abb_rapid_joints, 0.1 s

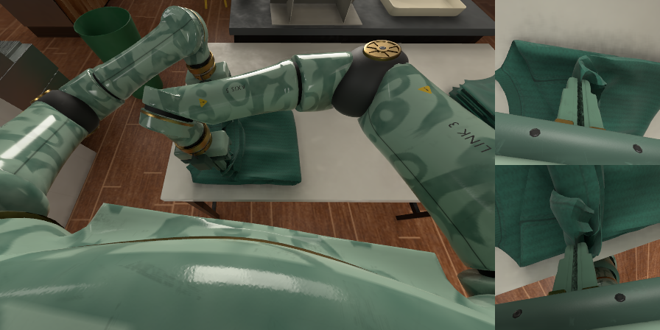R joints 95 -16 -99 91 -133 119 60, 319 106 80, 3 -23 -97, 13 -96 24, 3. L joints 69 34 -58 96 109 -114 -83, 528 145 82, 4 -23 -97, 13 -97 23, 4. Torso joints 275. Base. Head 8 66. Camera 151 9 487, 40 6 -91, 14 -99 0
T_ROB_R: MoveAbsJ [94.6,-16.3,-98.8,90.9,-133.2,118.6,60.3], vmax, fine, tool0;
T_ROB_R: g_MoveTo 2.9;
T_ROB_L: MoveAbsJ [68.8,34.0,-58.1,95.9,108.9,-113.5,-82.7], vmax, fine, tool0;
T_ROB_L: g_MoveTo 3.5;
Set_torso [275.2];
Set_base [0.0,0.0,0.0];
Set_head [8.1,65.9];

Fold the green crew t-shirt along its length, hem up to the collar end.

T_ROB_R: MoveAbsJ [92.5,-18.6,-100.8,87.2,-133.9,117.1,60.1], vmax, fine, tool0;
T_ROB_R: g_MoveTo 1.5;
T_ROB_L: MoveAbsJ [65.2,35.0,-56.3,95.9,106.0,-111.4,-86.0], vmax, fine, tool0;
T_ROB_L: g_MoveTo 0.5;
Set_base [0.0,-0.1,0.0];
